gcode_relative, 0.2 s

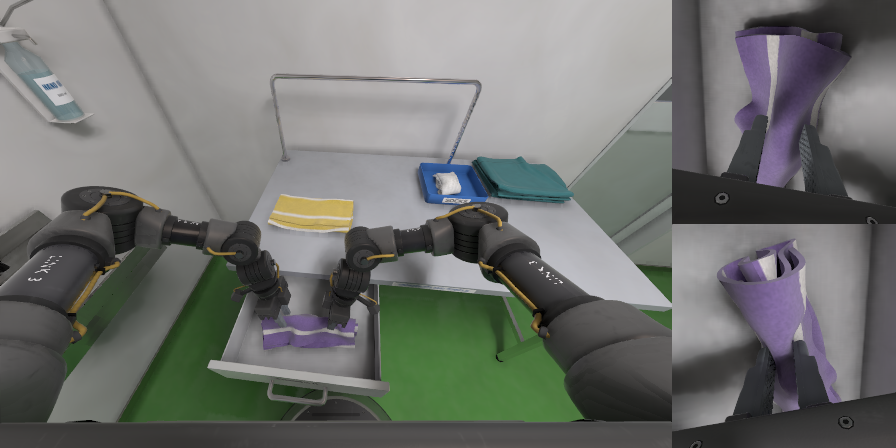R 367 11 729, -18 24 -95, -97 10 21, 18. L 380 153 729, -22 -20 -95, 97 -10 -21, 30. Base. Head 0 47. Camera 130 0 1402, 68 0 -73, 0 -100 0

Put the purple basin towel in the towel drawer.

T1 G91 G1 X3.4 Y0.2 Z-0.6 A-0.5 B-3.5 C0.3 S58.1
T2 G91 G1 X3.2 Y-0.2 Z-0.7 A-0.5 B-3.5 C-0.1 S70.3
